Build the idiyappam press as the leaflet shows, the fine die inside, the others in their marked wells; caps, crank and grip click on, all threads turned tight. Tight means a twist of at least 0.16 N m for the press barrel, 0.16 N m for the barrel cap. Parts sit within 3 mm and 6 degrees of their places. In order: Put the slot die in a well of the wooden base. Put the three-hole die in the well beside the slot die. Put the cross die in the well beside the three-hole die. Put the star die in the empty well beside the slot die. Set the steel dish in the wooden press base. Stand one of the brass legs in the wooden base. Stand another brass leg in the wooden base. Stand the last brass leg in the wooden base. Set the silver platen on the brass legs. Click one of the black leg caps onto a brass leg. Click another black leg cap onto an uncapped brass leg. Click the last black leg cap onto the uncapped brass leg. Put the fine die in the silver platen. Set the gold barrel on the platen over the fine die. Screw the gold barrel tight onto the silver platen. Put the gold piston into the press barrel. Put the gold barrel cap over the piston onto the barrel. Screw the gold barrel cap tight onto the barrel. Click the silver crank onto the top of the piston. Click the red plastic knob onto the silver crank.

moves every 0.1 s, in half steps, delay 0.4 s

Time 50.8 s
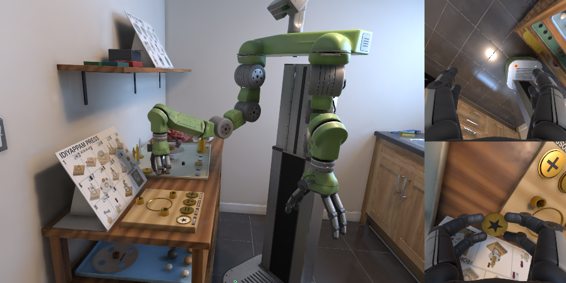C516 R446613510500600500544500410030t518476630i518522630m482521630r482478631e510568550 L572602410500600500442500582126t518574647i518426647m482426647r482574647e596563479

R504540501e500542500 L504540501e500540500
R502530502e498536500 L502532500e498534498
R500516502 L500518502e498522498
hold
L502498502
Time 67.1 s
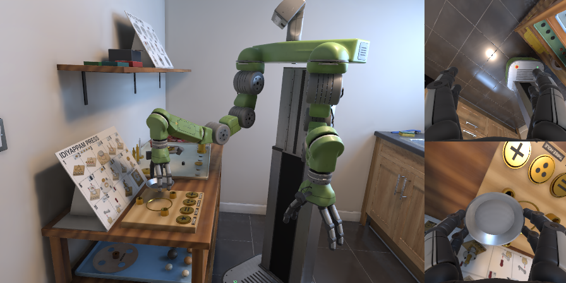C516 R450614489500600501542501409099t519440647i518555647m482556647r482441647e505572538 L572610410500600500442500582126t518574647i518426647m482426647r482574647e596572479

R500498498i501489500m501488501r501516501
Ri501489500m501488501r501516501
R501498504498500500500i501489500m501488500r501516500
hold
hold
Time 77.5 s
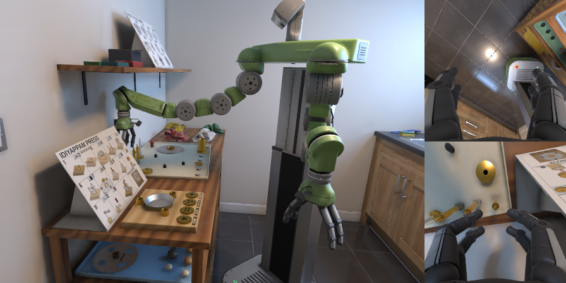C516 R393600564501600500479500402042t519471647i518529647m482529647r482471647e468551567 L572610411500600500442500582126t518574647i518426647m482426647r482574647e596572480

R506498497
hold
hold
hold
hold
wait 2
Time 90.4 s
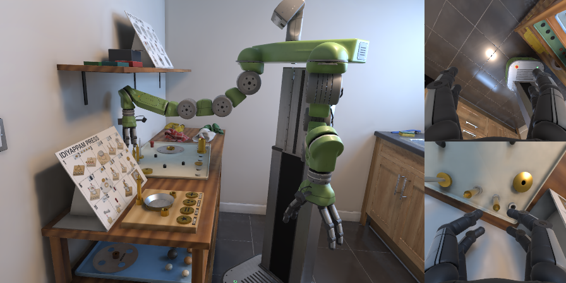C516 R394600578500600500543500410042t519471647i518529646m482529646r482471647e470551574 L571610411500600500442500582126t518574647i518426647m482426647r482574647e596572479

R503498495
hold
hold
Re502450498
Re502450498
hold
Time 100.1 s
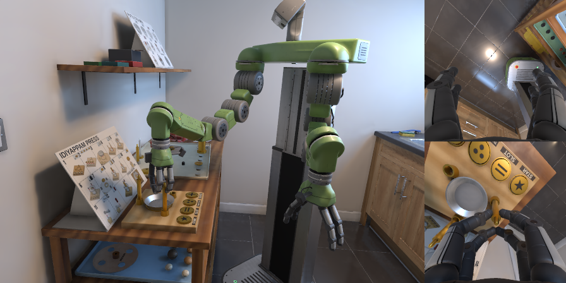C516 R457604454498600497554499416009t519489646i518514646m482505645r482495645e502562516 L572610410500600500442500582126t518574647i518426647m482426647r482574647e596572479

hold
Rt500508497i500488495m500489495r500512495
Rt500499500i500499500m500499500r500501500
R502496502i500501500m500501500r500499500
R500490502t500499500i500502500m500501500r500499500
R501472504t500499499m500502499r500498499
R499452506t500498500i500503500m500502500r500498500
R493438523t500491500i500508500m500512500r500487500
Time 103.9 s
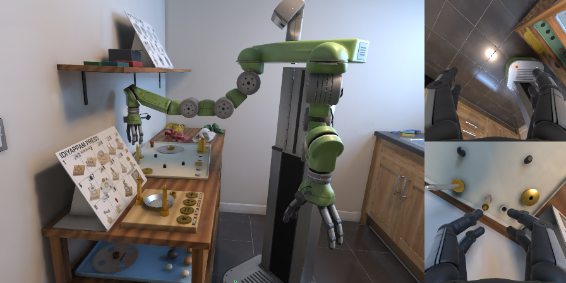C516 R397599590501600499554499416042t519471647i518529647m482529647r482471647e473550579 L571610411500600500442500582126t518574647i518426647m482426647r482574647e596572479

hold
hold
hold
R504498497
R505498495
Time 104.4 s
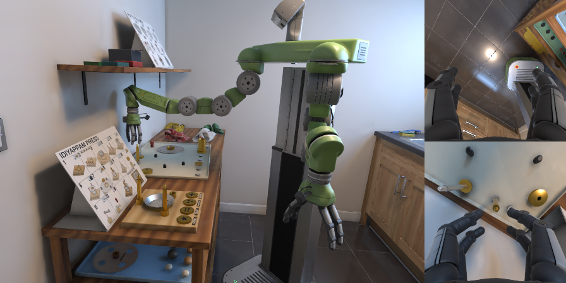C516 R395600593500600500554500416042t519471647i518529647m482529647r482471647e471548582 L571610411500600500442500582126t518574647i518426647m482426647r482574647e596572479

hold
R504496497
hold
hold
hold
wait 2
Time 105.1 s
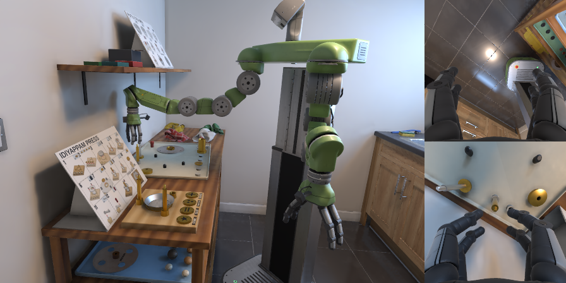C516 R395600593500600500554500416042t519471647i518529647m482529647r482471647e471549582 L571610411500600500442500582126t518574647i518426647m482426647r482574647e596572479

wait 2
R504512499t500505500i500495500m500496500r500505500
R504528499t500506500m500495500
R504540499t500506500i500495500m500495500r500506500
R502540500t500506500i500495500m500495500r500506500
R502536500t500506500i500495500m500495500r500506500
R502526500t500506500i500495500m500495500r500506500
Rt500506500i500495500m500495500r500506500
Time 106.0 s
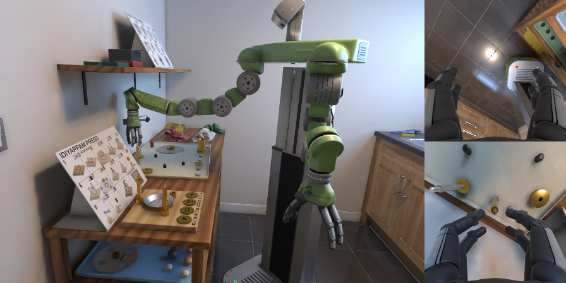C516 R395604593500600500554500416033t519476647i518526647m482525647r482475647e471550581 L571610411500600500442500582126t518574647i518426647m482426647r482574647e596572479

R504500499t500506500i500495500m500495500r500506500
R504498499t500506500i500495500m500495500r500506500
Rt500506500i500495500m500495500r500506500
Rt500501500i500499500m500495500r500506500
Rt500500499m500495500r500506500
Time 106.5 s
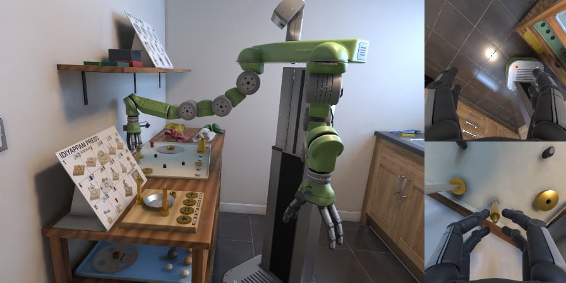C516 R395611593500600500554500416018t519485647i518519647m482519647r482483647e471553581 L571610411500600500442500582126t518574647i518426647m482426647r482574647e596572479

Rm500495500r500506500
Rm500495500r500505499
Rm500495500
Rm500495500r500502500
Rt500504499i500493498m500495498r500506498
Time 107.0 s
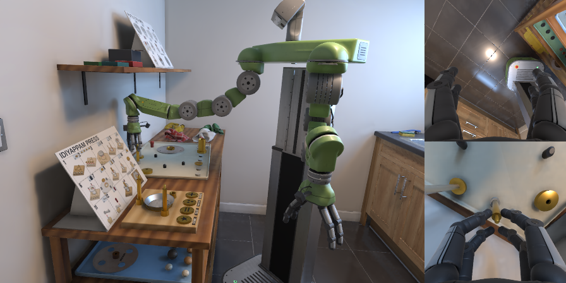C516 R395611593500600500554500416014t519487647i518517647m482512647r482492647e471553581 L571610411500600500442500582126t518574647i518426647m482426647r482574647e596572479

Rt500509496i500485494m500488493r500513493
Ri500487495m500490494r500512494
Rt500509496i500487495m500489494r500512494
hold
Rt500509496i500487495m500488495r500512494
R504492499t500510496i500486495m500487494r500513494
R504474499
R504456497i500485494m500486494r500514493
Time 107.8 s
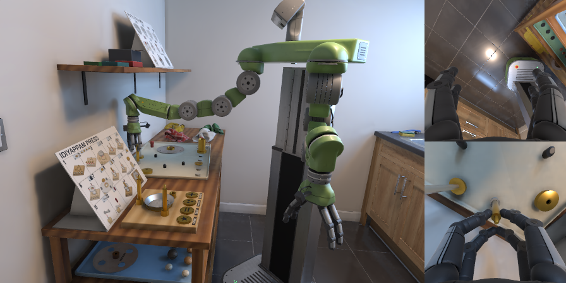C516 R395611593500600500554500416011t519488646i518515647m482507646r482496646e472554581 L571610411500600500442500582126t518574647i518426647m482426647r482574647e596572479

R511444482t500510496i500484494
R527446464t500512495i500483493m500484493r500516492
R541452439t500513494i500481491m500482491r500518490
R552462419t500515493i500478490m500480489r500520489
R559474406t500516492i500476489m500478488r500523487
R562484402t500517491i500475488m500477487r500524486
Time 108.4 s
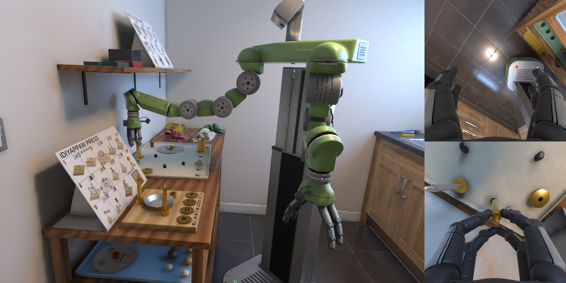C516 R396603590500600500554500416010t519489646i518515647m482507646r482496646e472552581 L571610411500600500442500582126t518574647i518426647m482426647r482574647e596572479

R562490400
R560492402t500517492
R560494402
R562496402
R562496402
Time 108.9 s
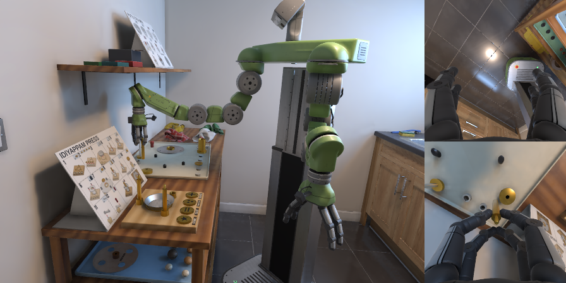C516 R410596569499600500554501416010t519489646i518515646m482507646r482497646e483557571 L571610411500600500442500582126t518574647i518426647m482426647r482574647e596572479

R560498402
R560500402
R560500404
R560500404500500498500
R560502404
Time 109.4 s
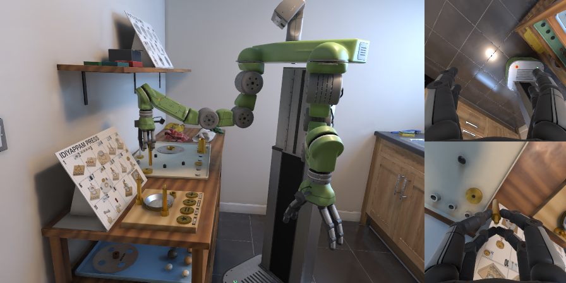C516 R425595543499600500554501416009t519489646i518515646m482507646r482497646e495560561 L572610411500600500442500582126t518574647i518426647m482426647r482574647e596572479

R560502404
R559502406
R559502406
R559504406
R555504411
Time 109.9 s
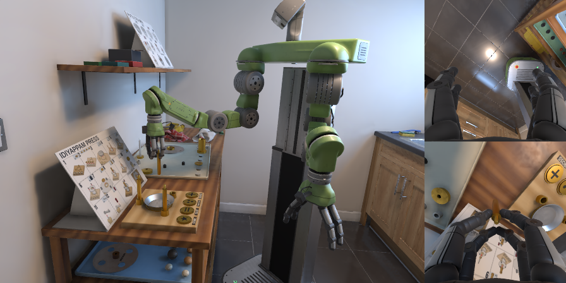C516 R440596517500600501554501416009t519489646i518515646m482507646r482497646e503561551 L572610411500600500442500582126t518574647i518426647m482426647r482574647e596572479

R549506422
R536504444
R523504466
R512500486
hold
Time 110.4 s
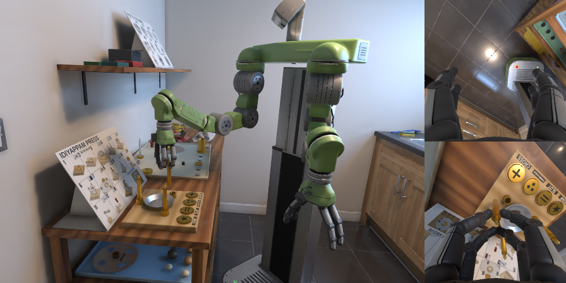C516 R455597493500600501554501416009t519489646i518515646m482507646r482497646e508562541 L572610410500600500442500582126t518574647i518426647m482426647r482574647e596572479

hold
Re505458507
hold
hold
R501498504
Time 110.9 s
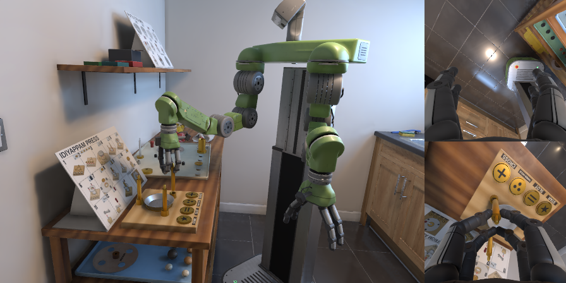C516 R459598486500600500554500416009t519489646i518515646m482507646r482497646e510563537 L572610410500600500442500582126t518574647i518426647m482426647r482574647e596572479

R499500504
hold
hold
hold
hold
hold
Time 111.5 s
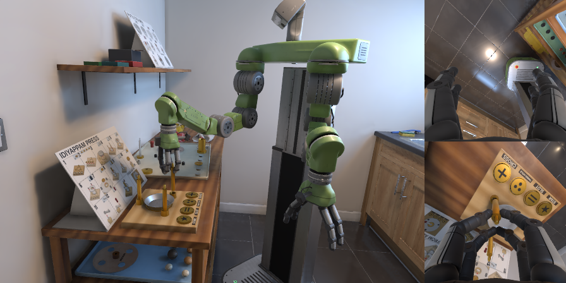C516 R459598486500600500554500416009t519489646i518515646m482507646r482497646e510564537 L572610410500600500442500582126t518574647i518426647m482426647r482574647e596572479

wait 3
R501500508
R502502510496500501500
R501506508e505508507
R503510506e505504503
R503514504e502504500
R502516502e502508500
R500516502e502506502
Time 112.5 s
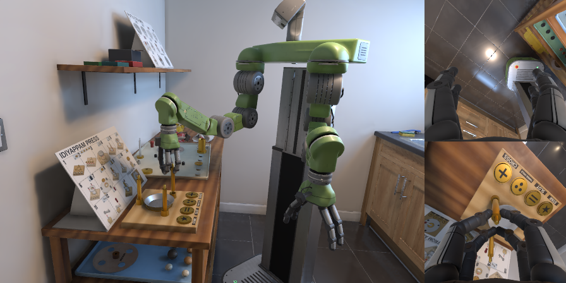C516 R458599487500600499554499416009t519489646i518515646m482507646r482497646e510565538 L572610410500600500442500582126t518574647i518426647m482426647r482574647e596572479

R500518502e502506502
R500516502e502506502
R502514502e502506502
R502508502e502502502
hold
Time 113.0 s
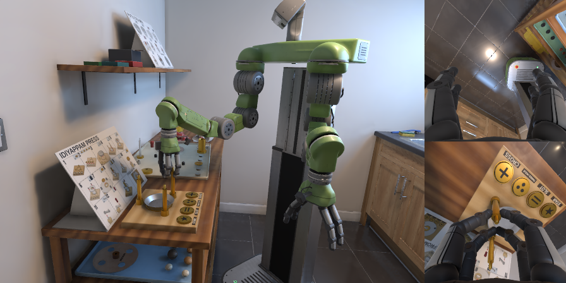C516 R458603487500600499554499416009t519489646i518515646m482507646r482497646e511566539 L572610410500600500442500582126t518574647i518426647m482426647r482574647e596572479

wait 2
Rt500509496i500487495m500488494r500512494
Rt500499500i500499500m500499500r500501500
R501494504i500501500m500501500r500499500
R501490504t500499500i500502500m500501500r500499500
R502472502t500499499m500502499r500498499
R500454502t500498499i500502499m500502499r500498499
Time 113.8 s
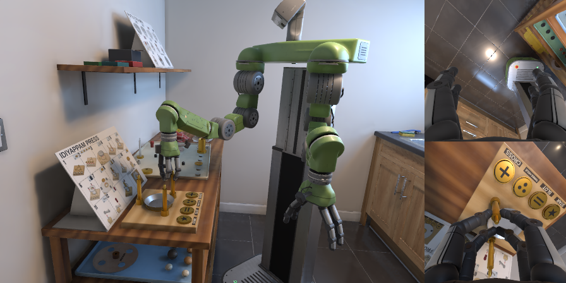C516 R459606487500600498554499416010t519489646i518515647m482507646r482496646e511567540 L572610410500600500442500582126t518574647i518426647m482426647r482574647e596572479

R496442511t500492500i500508500m500511500r500487500
R488442528t500486501i500513500m500516501r500480501
R478456558t500482501i500517500m500520501r500477501
R471474585t500481500i500519500m500520500r500478500
R469490604t500483500i500518500m500519500r500480500
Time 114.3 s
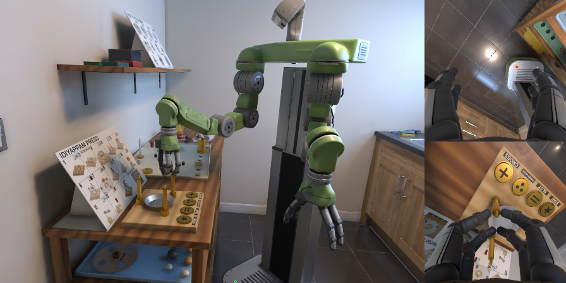C516 R458600488500600498554499416016t519486646i518518646m482510646r482493646e511564539 L572610410500600500442500582126t518574647i518426647m482426647r482574647e596572479

R471498612t500490500i500511500
R475506613i500504500e514490550 Le500502498
R477510613i500499500e513502547
R479514612
R478516611
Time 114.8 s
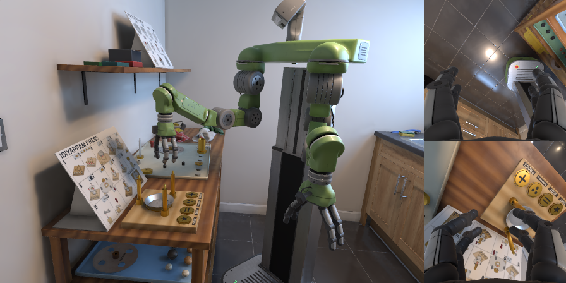C516 R452592506500600498554498416065t519460647i518542647m482537647r482463647e511557547 L572610410500600500442500582126t518574647i518426647m482426647r482574647e596572479

R478514611
R481516612504500501500e501516532
R483516612e499520531 Le500500498
R485518612502500500500
R485518614
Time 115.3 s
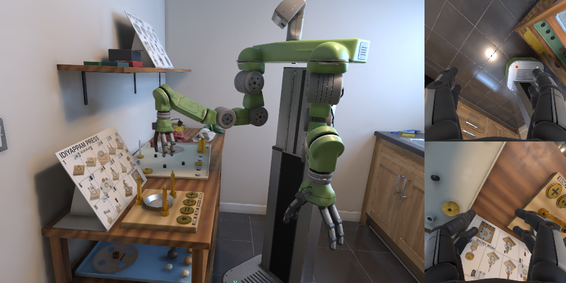C516 R446595536500600498554498416068t519458647i518543647m482542647r482458647e514558560 L572610410500600500442500582126t518574647i518426647m482426647r482574647e596572479

R487520613
R487518611
R489518611
R489520611
R491520611e485498535
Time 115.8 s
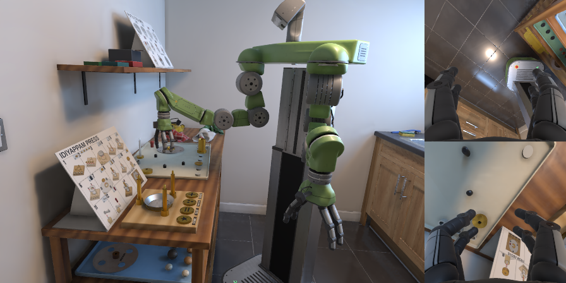C516 R441599562500600499554499416068t519458647i518543647m482542647r482458647e514561569 L572610411500600500442500582126t518574647i518426647m482426647r482574647e596572479

R491520613
R491518613502500502500
R491520611
R493518610
R493518612
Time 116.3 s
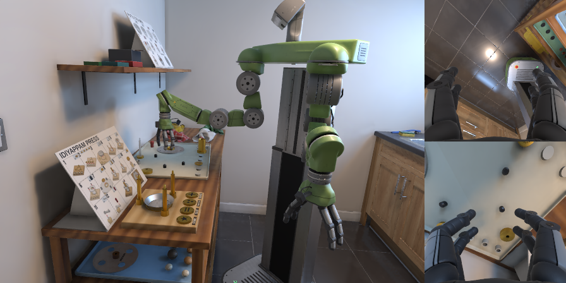C516 R438605591500600498555499416068t519458647i518542647m482542647r482458647e510562577 L572610411500600500442500582126t518574647i518426647m482426647r482574647e596572479

R495518612
R495520612
R495520610
R497518610
R497518610504500501500
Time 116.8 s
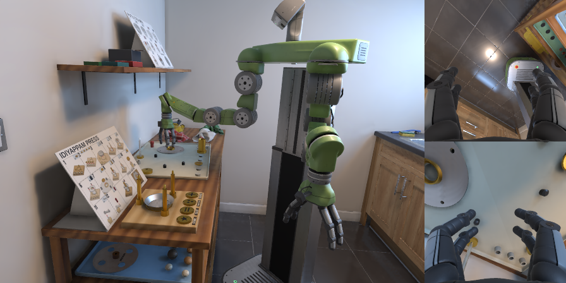C516 R435611624500600499555499416068t519458647i518542647m482542647r482458647e504562589 L571610411500600500442500582126t518574647i518426647m482426647r482574647e596572479

R498518604
R500516593
R500512569
R500508540
R500502516
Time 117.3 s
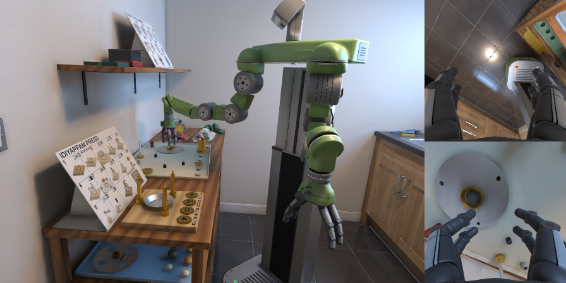C516 R434616653501600499555499416068t519458647i518542647m482542647r482458647e496558605 L571610411500600500442500582126t518574647i518426647m482426647r482574647e596572479

hold
hold
hold
hold
hold
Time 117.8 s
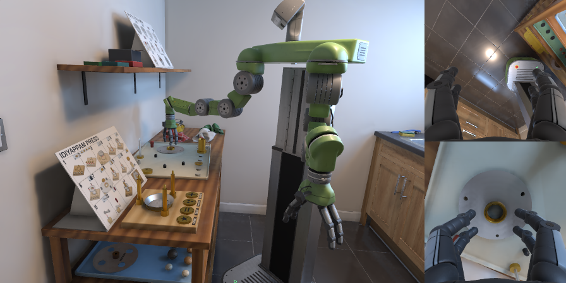C516 R433619666500600500555500416068t519458647i518542647m482542647r482458647e492554615 L571610411500600500442500582126t518574647i518426647m482426647r482574647e596572479

hold
R504498497
hold
hold
hold
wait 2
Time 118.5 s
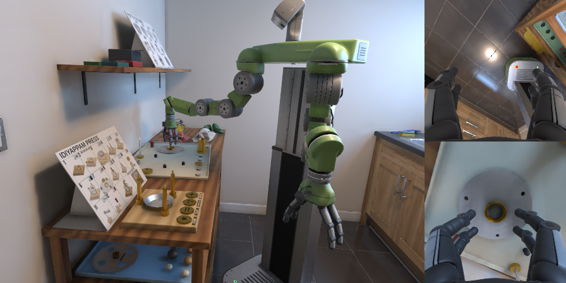C516 R433619666500600500555500416068t519458647i518542647m482542647r482458647e492554615 L571610411500600500442500582126t518574647i518426647m482426647r482574647e596572479

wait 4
R504510501t500505500i500495500m500495500r500505500
R507524503
R507534503t500505500i500495500m500495500r500505500
R504538501t500505500i500495500m500495500r500505500
R502534500t500505500i500495500m500495500r500505500
R504524499500500500500t500505500i500495500m500495500r500505500
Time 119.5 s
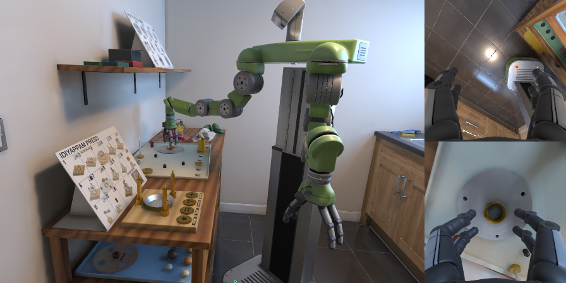C516 R434621666500600500555500416064t519460647i518541647m482540647r482460647e492554615 L571610411500600500442500582126t518574647i518426647m482426647r482574647e596572479

R504510497t500506500i500495500m500495500r500505500
Rt500506500i500494500m500495500r500505500
Rt500506500m500495500r500505500
Rt500506500i500494500m500495500r500505500
Rt500500499i500494500m500495500r500505500
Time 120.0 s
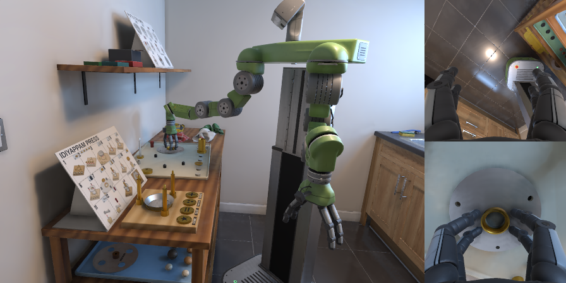C516 R434629666500600500555500416051t519467647i518534647m482534647r482466647e492557616 L571610411500600500442500582126t518574647i518426647m482426647r482574647e596572479

Ri500494500m500499500r500500499
Rt500508498i500491498m500490498r500509498
Rt500523493i500474490m500473490r500528490
Rt500534486i500459479m500458479r500544479
Rt499535483i500455475m500454475r500547475
R502498500i500455475
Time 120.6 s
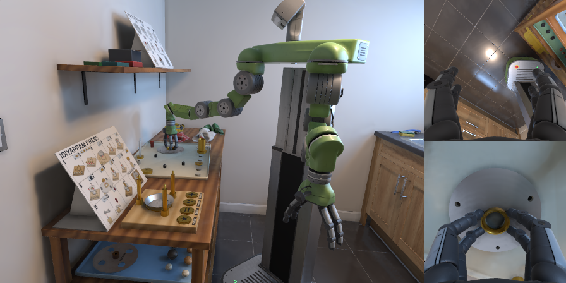C516 R434629666500600500555500416039t519472647i518527647m482528647r482471647e492557616 L571610411500600500442500582126t518574647i518426647m482426647r482574647e596572479

hold
R502494500t498532484
R503478493500502500500
R503458481500504500500
R504438457500506502500
R506430430500508502500
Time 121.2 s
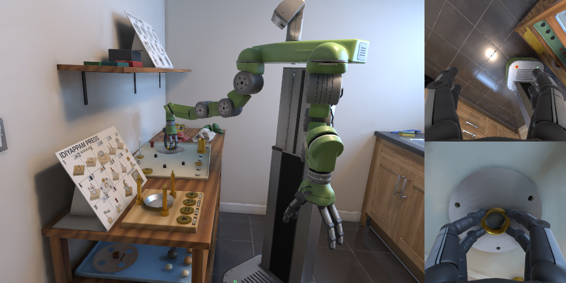C516 R434629666500600500555500416032t520477646i518525646m482526646r482475646e492557616 L571610411500600500442500582126t518574647i518426647m482426647r482574647e596572479

R506432410500510500500
R505438402500512500500
R507446398500512500500
R506452396498510500500
R506458396498510498500
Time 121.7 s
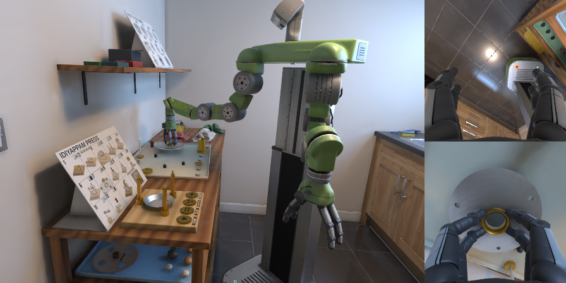C516 R435618656500600500550500413032t520477646i518525646m482526646r482475646e495559609 L571610411500600500442500582126t518574647i518426647m482426647r482574647e596572479

R508460394498512498500
R510464391498512500500
R510466391498510500500
R510468391500510498500
R509470389500512498500
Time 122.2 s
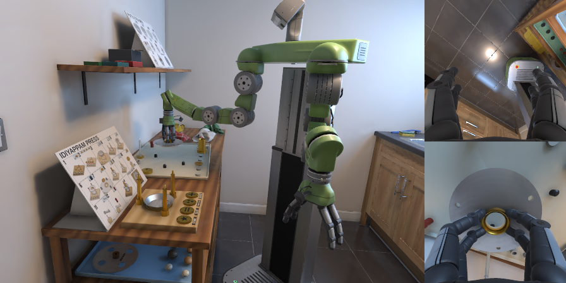C516 R436607629500600501541501409032t520477646i518525646m482526646r482475646e502561594 L571610411500600500442500582126t518574647i518426647m482426647r482574647e596572479

R511472389498512500500
R511474389498512500500
R512476391498512500500
R511478389498510500500
R511478389498510500500
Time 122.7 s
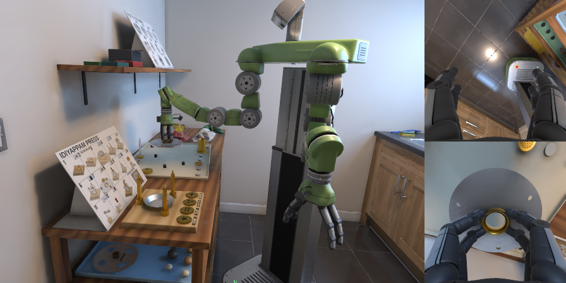C516 R438600601500600501532501405032t520477646i518525646m482526646r482475646e508561582 L571610411500600500442500582126t518574647i518426647m482426647r482574647e596572479

R513480389498512500500
R513482389498512500500
R513482389500510500500
R514484391500510498500
R514484391498512500500
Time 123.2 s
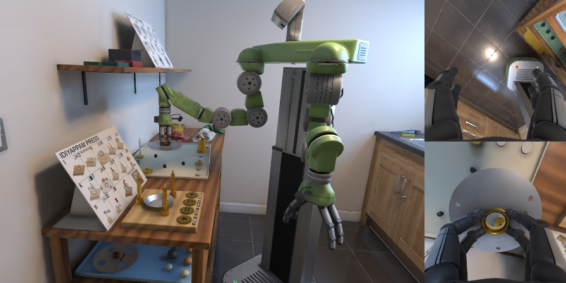C516 R440595572500600500522500402032t520477646i518525646m482526646r482475646e512560572 L571610411500600500442500582126t518574647i518426647m482426647r482574647e596572479

R514486391498512500500
R514488391498510500500
R516490390498510500500
R516490390498510500500t498531485i501455474m501455475r501544475
R516490390498512500500
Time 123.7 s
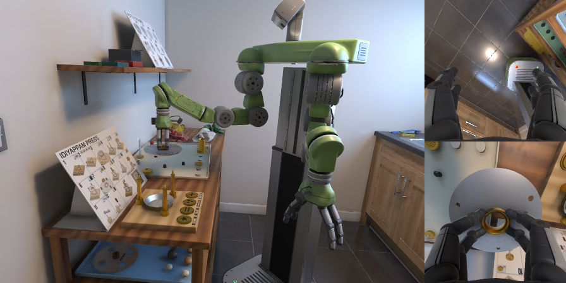C516 R443592543500600501511501401032t520477646i518525646m482526646r482475646e513557563 L571610411500600500442500582126t518574647i518426647m482426647r482574647e596572479

R516492392498512500500i501455474m501455475r501544475e482490450
R516494392498510500500i501455475m501455475r501544476e484486448
R514494393498510502500i501455475m501455475r501544476e484482446
R514494391498512502500i501455475m501455475r501544476e485478444
R516496392498512500500i501455474m501455475r501544475e485476442
